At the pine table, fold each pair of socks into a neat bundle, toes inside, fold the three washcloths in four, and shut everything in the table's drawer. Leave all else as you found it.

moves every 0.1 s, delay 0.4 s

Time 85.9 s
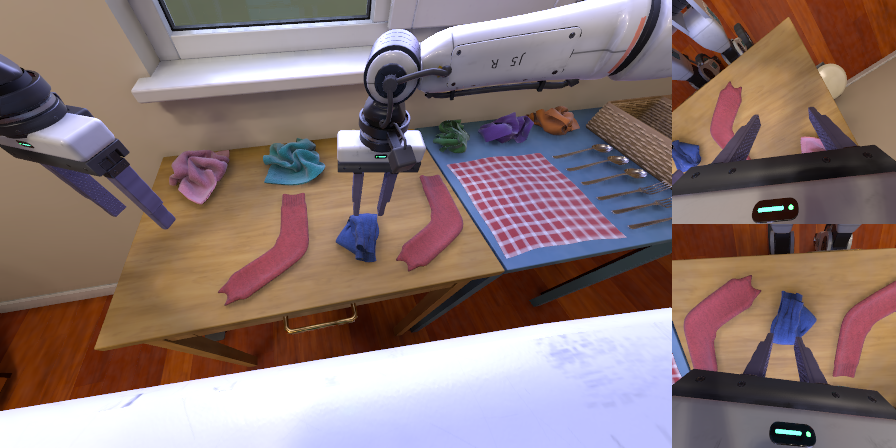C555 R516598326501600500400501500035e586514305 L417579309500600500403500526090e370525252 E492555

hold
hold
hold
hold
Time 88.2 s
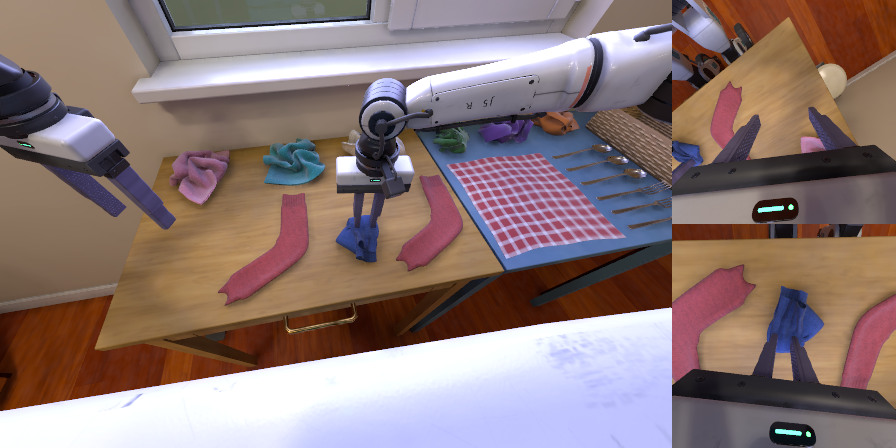C555 R516609326500600500400500498024e585521307 L417579309500600500403500526090e370525252 E492555

R500492499
R500482499
R500476499
R501474499499500501513
R502475501
R504479504500500500534
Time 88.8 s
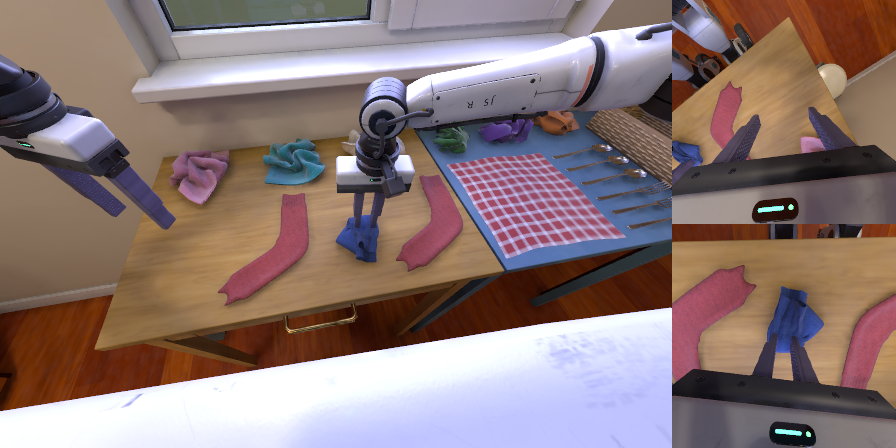C555 R516608326500600500400500498024e585520307 L417579309500600500403500526090e370525252 E492555

R509482509
R516484515500500500540
R521487519499500500525
R523491521500500500519
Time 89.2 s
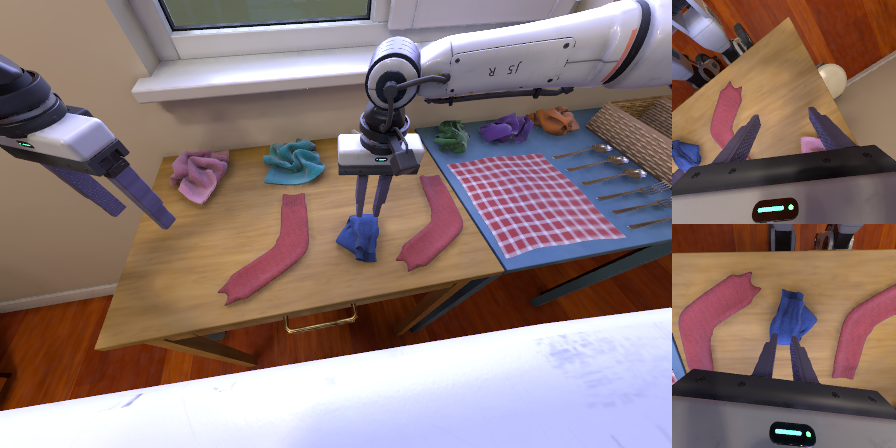C555 R516597326499600500400499498024e587516305 L417579309500600500403500526090e370525252 E492555

R522494521e509498495
R520497518
R512499510
hold
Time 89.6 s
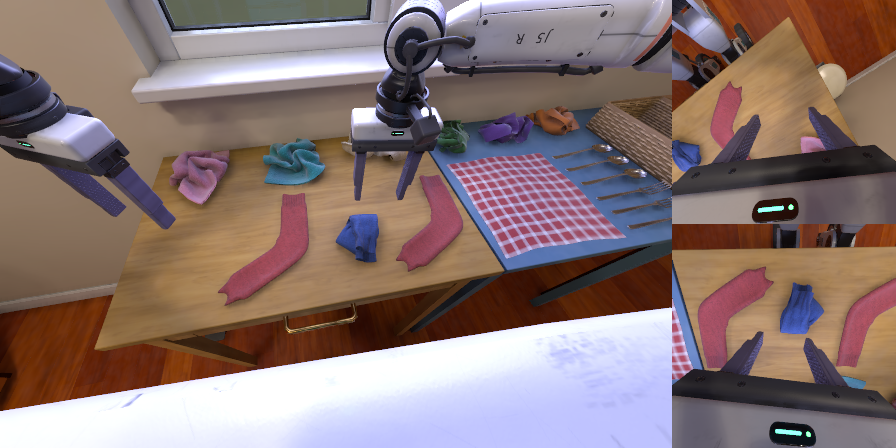C555 R522590332499600499400499498076e591514303 L417579309500600500403500526090e370525252 E492555

R500500500500500499500
hold
R498500500 L501500500
R489500501 L505501498501502499500
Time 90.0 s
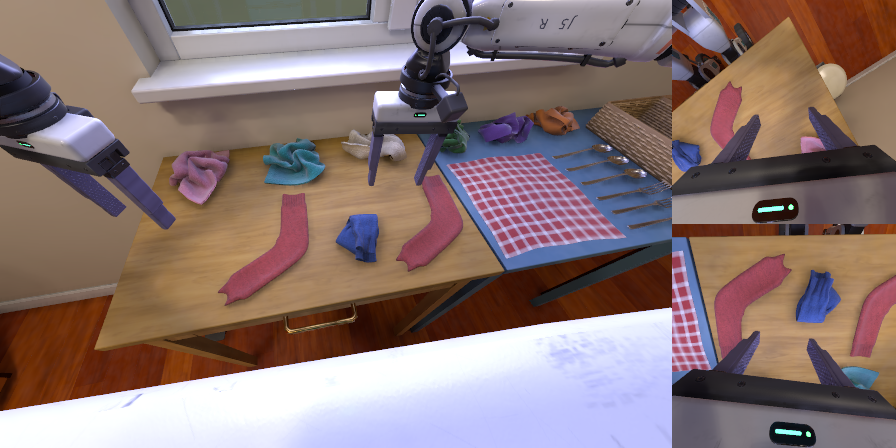C555 R530588339499600500400499498089e595514301 L417579309500600500403500526090e370525252 E492555

R478500502500499500500 L509502496503505498500
R471501501 L512504495504507497500
R468502501500498500500 L514505494505508496500
R465503502 L518507494505509495500
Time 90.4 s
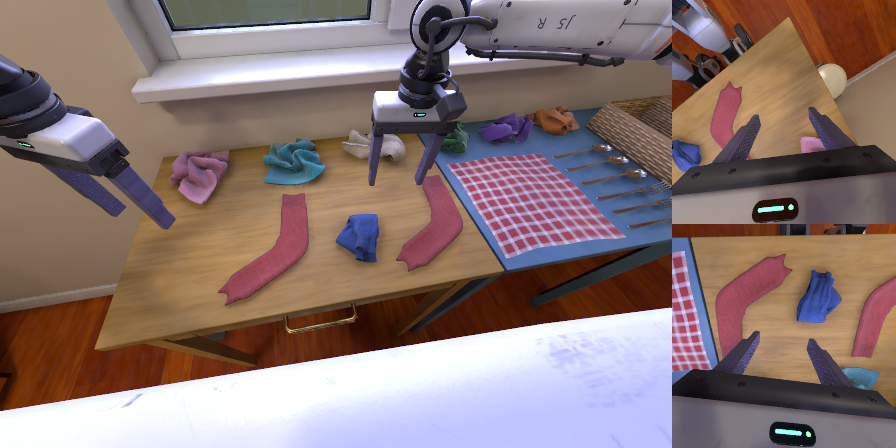C555 R530588339500600500400500498089e595514301 L417579309500600500403500526090e370525252 E492555

R463503502500498500500 L520509494506509495500
R462504501500498500500e466500508 L521511493506510495500
R462505501501497500500e466500506 L523512492506511495500
R463506501e466503505 L524514492506511495500
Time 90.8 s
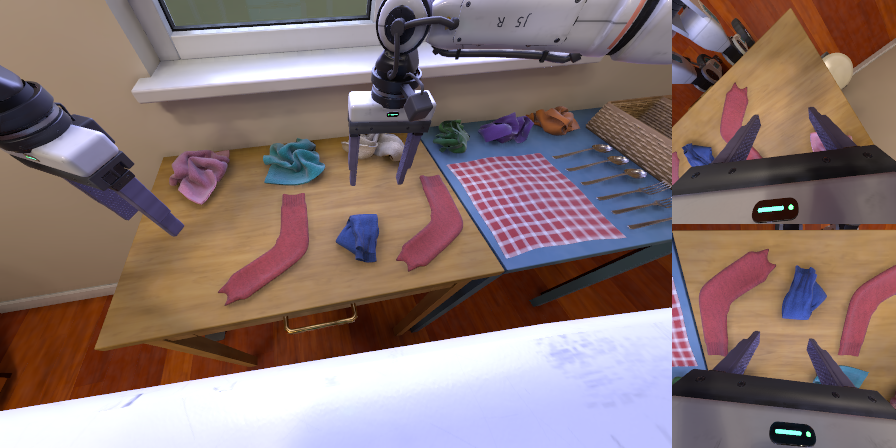C555 R519589340500600499400500496089e585514306 L422581307504600505406502535090e369526249 E492555

R464508501500498501500e467506504 L525515492507511494500
R466509500500497501500 L526516493507511494500
R468509499501497500500 L526516493506510495500
R470510500 L526516493506510495500
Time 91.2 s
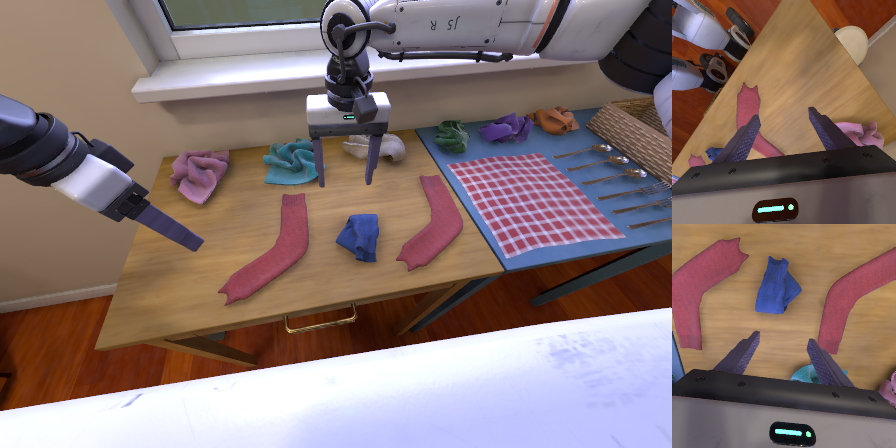C555 R502591341501600500400501492089e569514310 L431585304513598513413505549090e367529246 E492555

R473512500500499500500 L525517493507510495497
R477516500 L523518494508509495500
R480519499501500501497 L522518495508508496500
R483519499501500501500 L520516496507507496497
